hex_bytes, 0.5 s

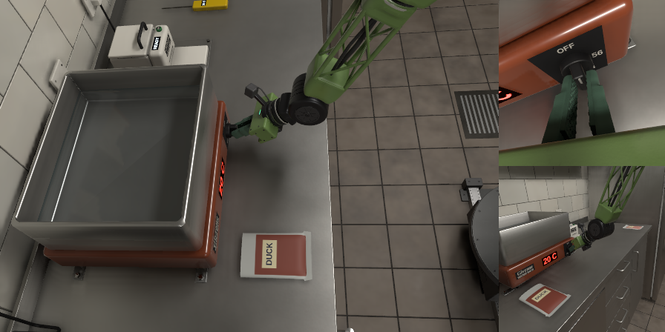R -153 888 633, -80 59 12, 19 7 98, 14. Camera 1846, -11 85 51, 99 13 0

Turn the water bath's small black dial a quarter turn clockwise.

8077D47FDA83758B8DFFF
